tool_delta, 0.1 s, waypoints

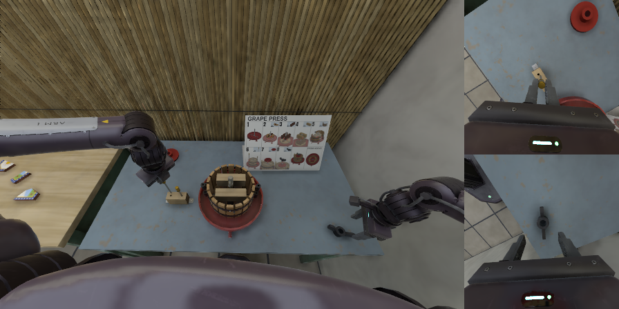R 457 612 148, 0 100 0, 38 0 92, 66. L -272 527 300, -21 97 16, 60 0 80, 13. Base. Camera 733, 0 78 62, 100 0 0

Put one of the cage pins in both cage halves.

R500500500 L489540457496500514487 B500500500
